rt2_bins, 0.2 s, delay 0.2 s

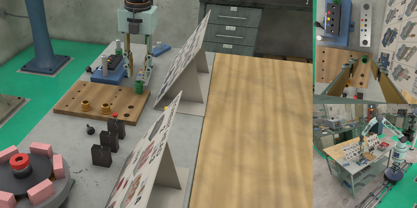R 637 -558 964, 0 0 -100, 1 -100 0, 50. Base. Camera -358 -855 1515, 81 18 -56, 23 -97 2

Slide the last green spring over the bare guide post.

0 128 128 113 128 128 128 183 128 128 128
